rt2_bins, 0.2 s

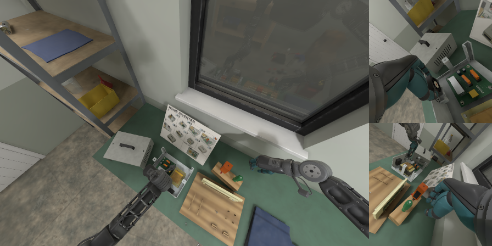R 418 -319 293, 0 0 -100, 34 94 0, 17, tips 15 31 125, 24 62 126, 6 63 125, -10 40 66. L 312 221 143, -6 2 -100, -39 -92 0, 29, tips 14 -17 124, 15 -76 125, 7 -45 63, -10 -43 55. Base. Head 11 59. Camera 227 13 946, 51 10 -86, 20 -98 0

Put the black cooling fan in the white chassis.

0 128 128 128 128 128 128 211 128 128 128 128 128 128 128 128 128 128 128 128 124 127 126 131 128 128 219 128 128 128 128 128 128 128 128 128 128 128 128 128 128 128 128 128
